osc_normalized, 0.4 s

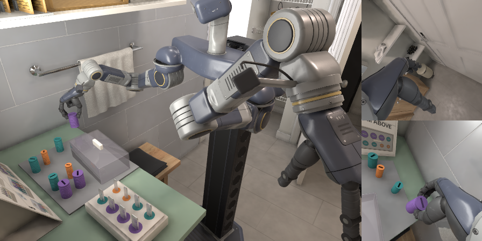R 432 -455 150, 0 0 -100, 77 -64 0, 31, tips 15 24 124, 24 70 125, 6 70 125, -10 41 57, -22 41 52. L 420 545 455, -1 0 -100, -26 -97 0, 96, tips 15 12 123, 21 -106 124, 4 -106 125, -13 -107 122, -28 -104 102. Base. Camera 725 605 736, -57 -64 -51, -76 65 3

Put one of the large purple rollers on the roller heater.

[0.050, 0.407, 0.246, -0.010, -0.009, 0.431, 0.67, 0.006, 0.060, -0.019, -0.007, -0.028, -0.001, 0.000, -0.022, -0.006, 0.000, 0.013, -0.006, -0.002, 0.007, -0.006, 0.000, 0.000, 0.000, 0.000, 0.000, 0.000, -1.00, 0.000, 0.000, 0.000, 0.000, 0.000, 0.000, 0.000, 0.000, 0.000, 0.000, 0.000, 0.000, 0.000, 0.000, 0.000, 0.000, 0.000, 0.000]
